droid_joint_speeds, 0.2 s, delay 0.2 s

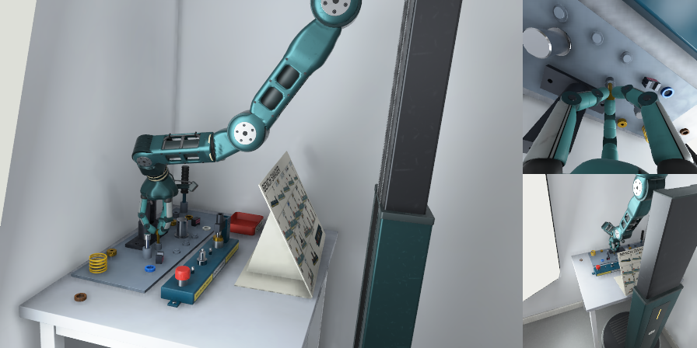R joints 0 24 56 -40 -87 -80, 498 -67 70, 0 0 -100, 9 100 0, 8, tips 0 -10 152, 11 6 152, -12 7 152. Torso joints 840. Base. Camera 43 1100 563, 15 -96 -25, -98 -17 8

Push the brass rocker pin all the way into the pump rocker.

[0.00, -0.01, 0.08, 0.00, -0.05, -0.04, 0.85, 0.000, 0.000, 0.000, 0.000, 0.000, 0.000, 0.000, 0.000, 0.000, 0.000, 0.000, 0.000, 0.00]
